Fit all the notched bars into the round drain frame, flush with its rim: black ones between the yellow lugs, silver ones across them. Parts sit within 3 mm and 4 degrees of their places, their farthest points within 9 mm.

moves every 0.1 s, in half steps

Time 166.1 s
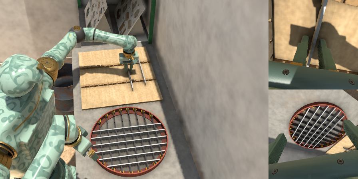C548 R463720374514596524420497560110e424688300 L504789550500600500402500483020e431722553

L498508499
hold
hold
L500498500500500500480
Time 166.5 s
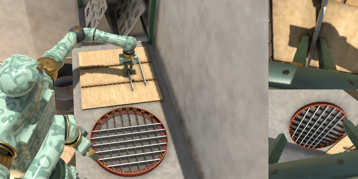C548 R463720374514596524420497560110e424688300 L504790550501600500402501483019e431722553

hold
hold
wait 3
L500486500
L500470500
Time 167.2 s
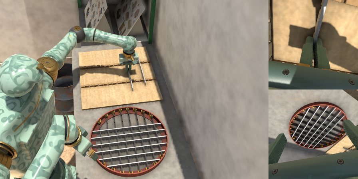C548 R463720374514596524420497560110e424688300 L504789550500600500402500483005e431722553

L498452499
L497442497
L498442490
L499450482500504500500
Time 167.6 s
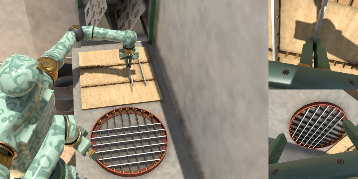C548 R463720374514596524420497560110e424688300 L504780550501600500402501482005e430721553

L499466467500516500500
L498476446500528500500
L496486420500540500500
L497494398500550500500
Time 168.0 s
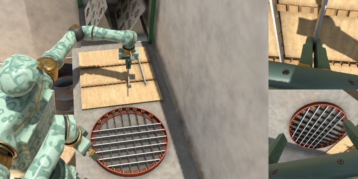C548 R463720374514596524420497560110e424688300 L504773538501600500400501501005e431720553

L495498388499554502500
L496500386499554502500
L495498384497554501500e543502482
L497498385498554499500e547500477
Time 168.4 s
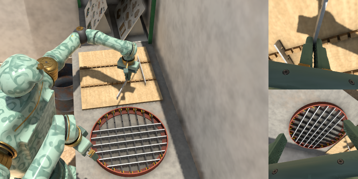C548 R463720374514596524420497560110e424688300 L503773515500600500408500540005e438722550

L497496385500554500500
L497498385500554500500
L496498382499554502500
L497498385499554502500
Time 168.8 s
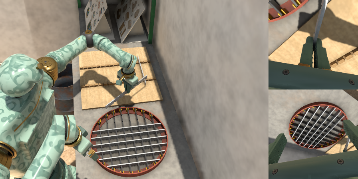C548 R463720374514596524420497560110e424688300 L502773493500600500428500569005e451723543

L496498386500554500500
L496498386498554499500
L496498391498552499500
L496502402500548500500
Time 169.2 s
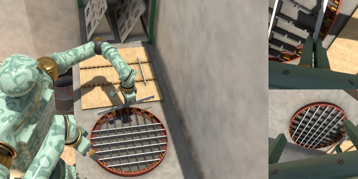C548 R463720374514596524420497560110e424688300 L502773466500600499465500594005e465725530

L497510429500536500500
L497518457500522500500
L499528478498510499500
L499536488
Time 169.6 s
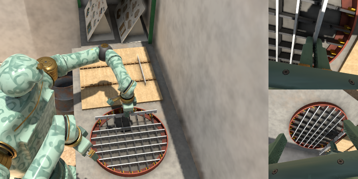C548 R463720374514596524420497560110e424688300 L501777455500600500484500599005e471728522

L500534496
L499528497500500500500
L498516499
hold
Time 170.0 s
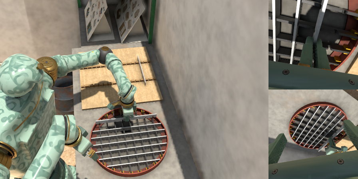C548 R463720374514596524420497560110e424688300 L501784454500600499484501599005e470732521

hold
hold
L497502501
L497506501
L497510501
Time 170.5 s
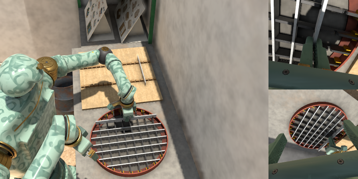C548 R463720374514596524420497560110e424688300 L501785454500600499483501599005e470732522

L497512501
L499514502
L499514502
L497514501
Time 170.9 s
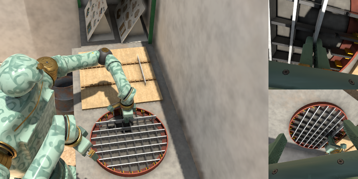C548 R463720374514596524420497560110e424688300 L501788454500600499484501599005e470734522

L497516501
L500516500
L500514500
hold
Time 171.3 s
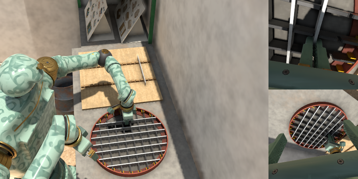C548 R463720374514596524420497560110e424688300 L501792454500600499483501599005e469736521

L497500501
hold
hold
L498502499500500500515
hold
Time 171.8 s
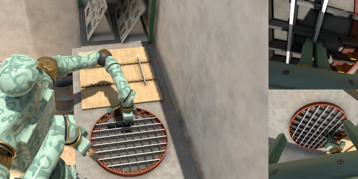C548 R463720374514596524420497560110e424688300 L501792454500600499484501599017e469736522

hold
hold
L500492500
L499480502
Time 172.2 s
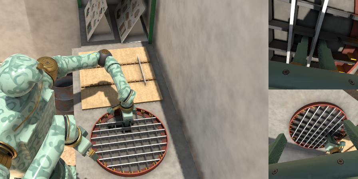C548 R463720374514596524420497560110e424688300 L501792454500600499484501599020e469736521

L499462502
L500444504
L502440510
L503448517500498500500
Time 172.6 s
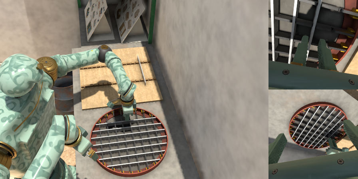C548 R463720374514596524420497560110e424688300 L501781456500600499483501599020e470730523

L506464531500488500500
L510474546500474500500
L514482567500462500500
L518490587500456500500
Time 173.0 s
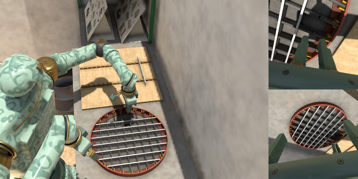C548 R463720374514596524420497560110e424688300 L504776467500600499463501593020e466726529

L522496602500452500500
L523500605500452500500
L525500605500452500500
L524498607502452501500
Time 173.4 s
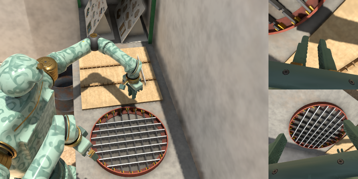C548 R463720374514596524420497560110e424688300 L509776489500600499434501575020e456724539

L523498606502452501500
L523498605500452500500
L523498605501452498500
L523498605501452498500
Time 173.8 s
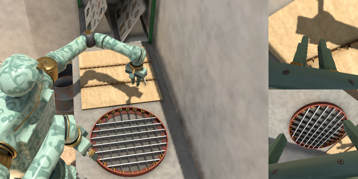C548 R463720374514596524420497560110e424688300 L514775512500600499412501547020e448723544

L523500605503452499500
L525500605502452501500
L524498603500452500500
L524498603501452498500
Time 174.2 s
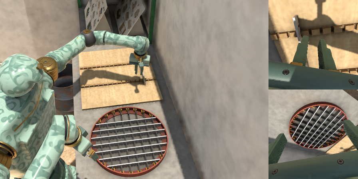C548 R463720374514596524420497560110e424688300 L519776531500600499402500518020e446722545

L523498600503454499500
L521498590503458499500
L517504571501468498500
L512512547501478498500
